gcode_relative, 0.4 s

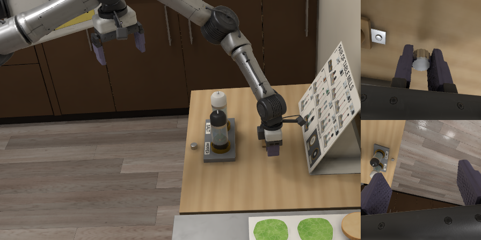R 524 34 1463, 0 0 -100, 0 -100 0, 94. L 453 514 892, 0 0 -100, 90 -43 0, 24. Base. Camera 1762 -337 2127, -76 31 -57, 44 89 -11

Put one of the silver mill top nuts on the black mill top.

T2 G91 G1 X27.8 Y-48.2 Z53.4 A0.2 B-0.1 C0.0 S13.5
